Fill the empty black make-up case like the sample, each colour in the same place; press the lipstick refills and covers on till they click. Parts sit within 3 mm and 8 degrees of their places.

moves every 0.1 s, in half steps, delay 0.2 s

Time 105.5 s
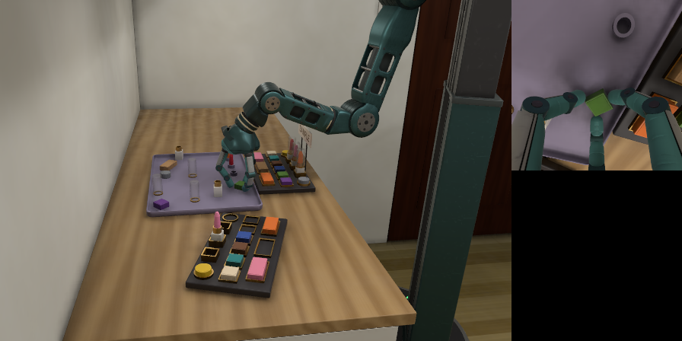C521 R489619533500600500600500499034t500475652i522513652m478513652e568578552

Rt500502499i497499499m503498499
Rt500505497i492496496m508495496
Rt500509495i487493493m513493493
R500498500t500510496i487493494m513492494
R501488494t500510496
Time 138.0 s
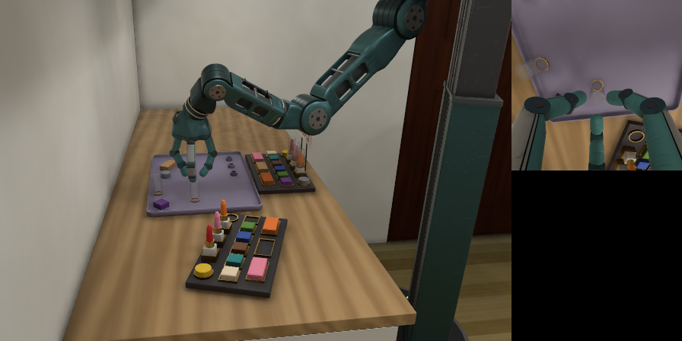C521 R461604513500600500589500454031t500476652i520512652m479512652e532571531

R502538502500502500500
R500532500t500502500i498499500m502499500
R500522500t500504500i496498500m503498500
R500512500t500504500m503498500
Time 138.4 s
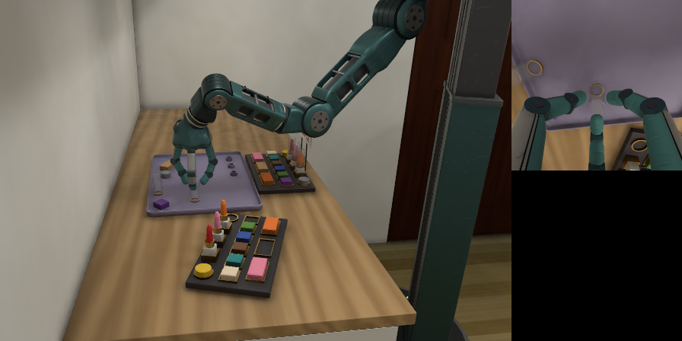C521 R461610513500600500588500453031t500476652i520512652m479512652e533572532

R500504500t500504500i496498500m504498500
Rt500504500i496498500m504498500
Rt500504500i496498500m504498500
Rt500505498i493496497m507496497
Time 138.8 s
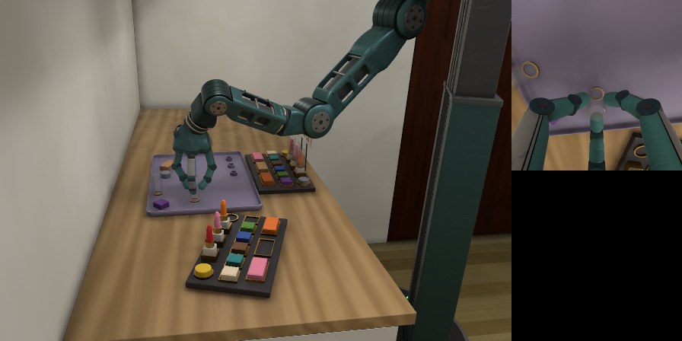C521 R461613513500600500588500453022t500481652i517510652m483510652e534573532

Rt500516491i478488486m521488486
Rt500527483i467481473m533481474
R500500498500498500500t500528482i465480470m535480471
R506492489500494500500
R513484476500490500500
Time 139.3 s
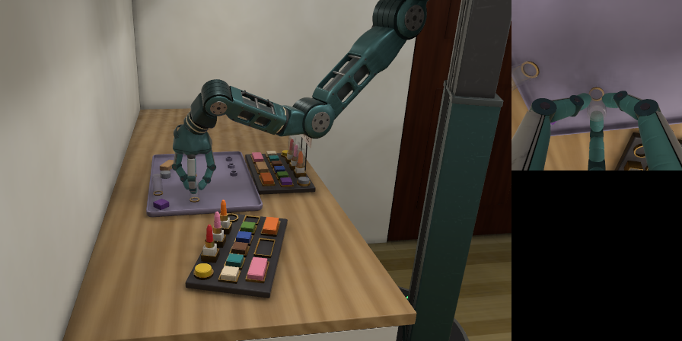C521 R461613513500600500588500453017t500483651i514508652m485509651e534573532

R522472457500484500500
R529464442500478500500
R537454425500470500500
R540448416500466500500
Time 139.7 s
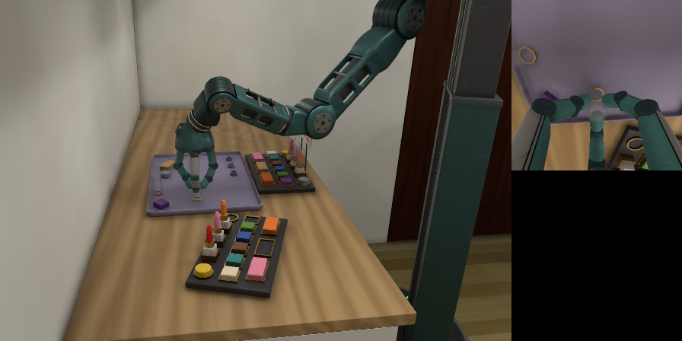C521 R464610508500600500591500459017t500484651i514508651m485509651e535573530

R543442412500466500500
R543444412500466500500
R543446414500466498500
R540450418500468498500
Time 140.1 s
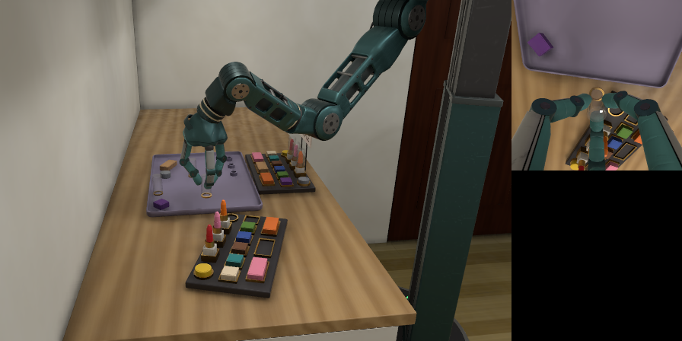C521 R472599491500600500598500482017t500484651i514508651m485509651e538571522

R533464433500472500500
R527480446498478500500
R516496468498488500500
R507508487
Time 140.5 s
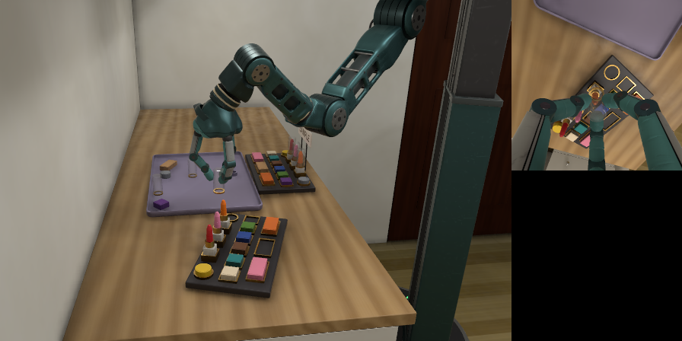C521 R480589474500600501600500505017t500484651i514508651m485509651e540566513

hold
hold
hold
R500528502
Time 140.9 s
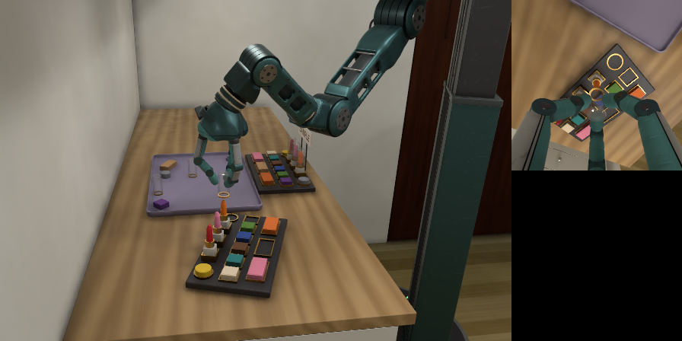C521 R482589470500600500599500511017t500484651i514508651m485509651e541566511

R498554502500498500500
R498552502
R500534500500500500500
R500522500
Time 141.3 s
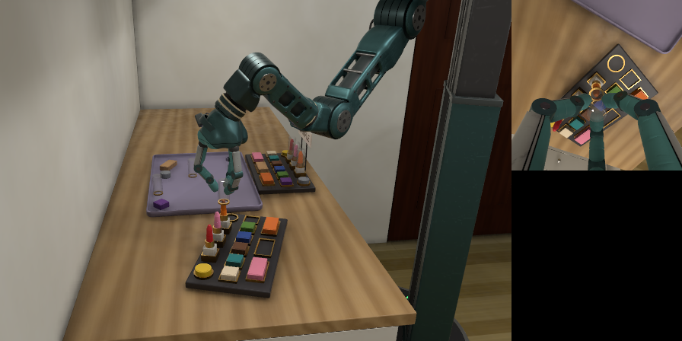C521 R482595470500600500599500511017t500484651i514508651m485509651e542568512

R500514500
R500508500
R500506500
hold
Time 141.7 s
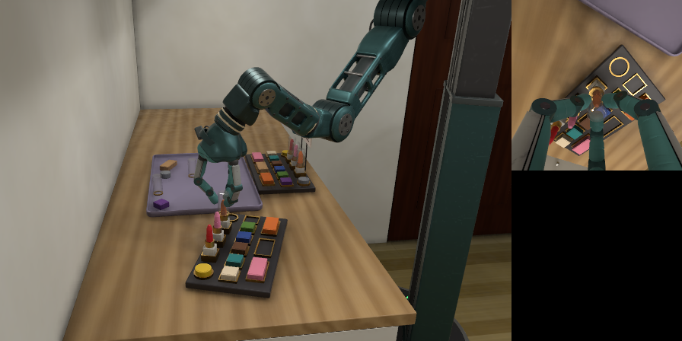C521 R482601470500600500599500511017t500484651i514508651m485509651e543570514

hold
hold
R500506500t500529481i464480468m536480468
R500514502
R500520502
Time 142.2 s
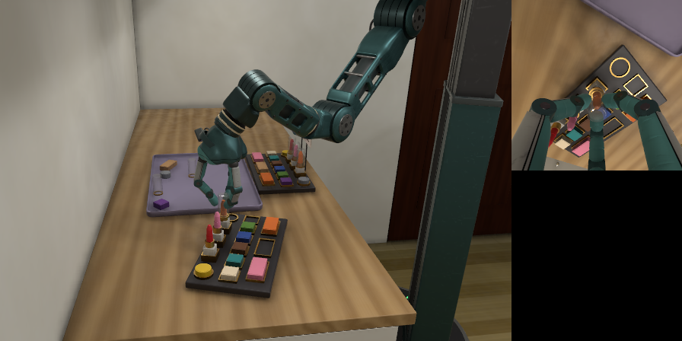C521 R482601470500600500599500511017t500484651i514508651m485509651e543570514

R500520500i463479467m536479468
R502522500
R502530500
R500538500i463480469
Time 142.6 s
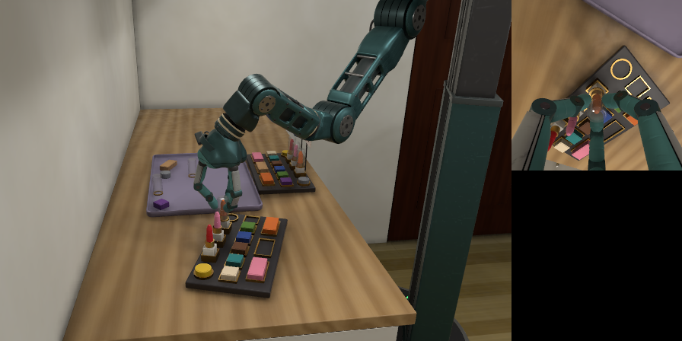C521 R482604470499600500599501511016t500484651i514508651m485508651e544571514

R500542500
R502544500
hold
hold
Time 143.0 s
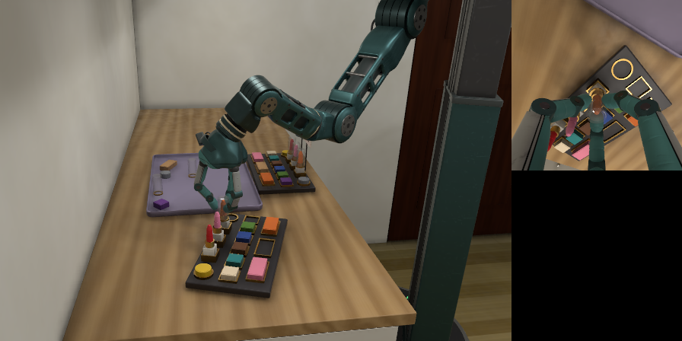C521 R482604470498600499599502511016t500484651i514508651m486508650e544571514

R500520500
R500498500
R500482500
R500462500
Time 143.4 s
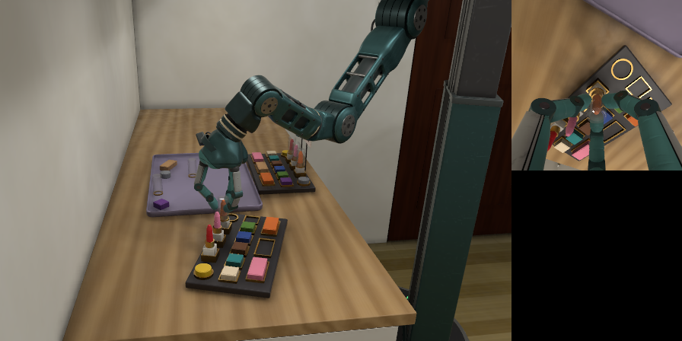C521 R482604470499600500599501511016t500484651i514508651m486508650e544571514

R502432502
R502416498
R497424475500498500500i463479467m536479469
R491448451500494500500
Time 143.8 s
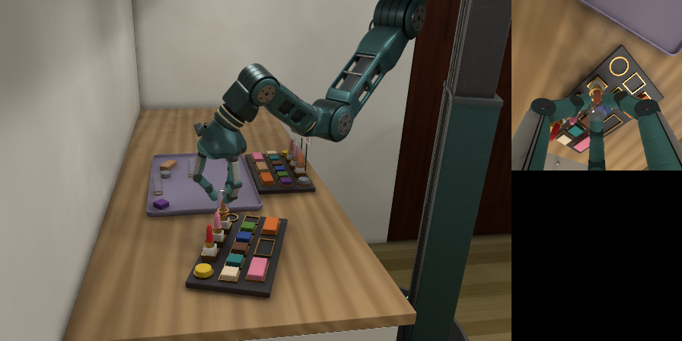C521 R482596470500600500599500511016t500484651i514508651m486508650e542568513

R490490443500492500500
R492522448500492500500
R495528464
R498518479
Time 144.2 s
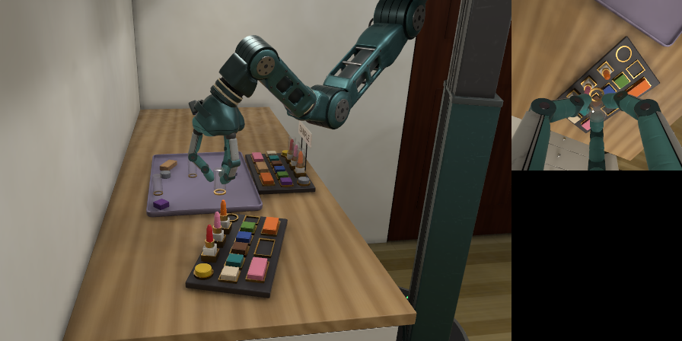C521 R480586461500600500599500515016t500484651i514508651m485508651e539558505

R498508489
Rt500529481
hold
hold
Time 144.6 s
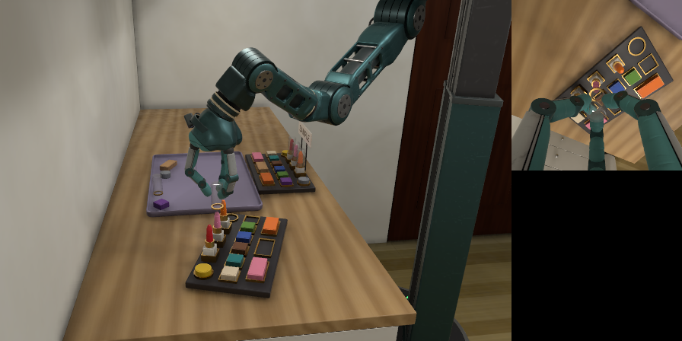C521 R480590456500600500599500516016t500484651i514508651m485508651e539556504

R502528502
R500554502
R500554500
R500536500500498500500
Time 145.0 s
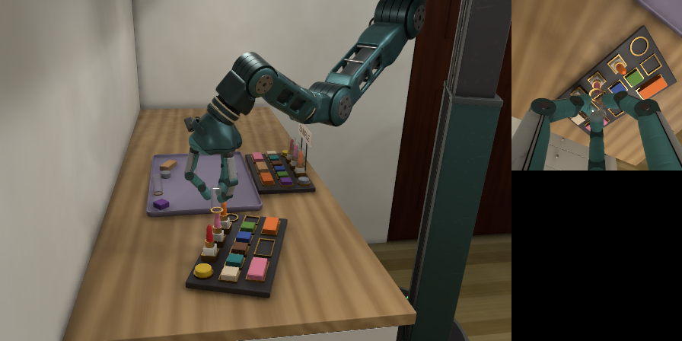C521 R480595456500600500599500516016t500484651i514508651m485508651e540559505

R500520500
R500512500
R500508500
R500508500
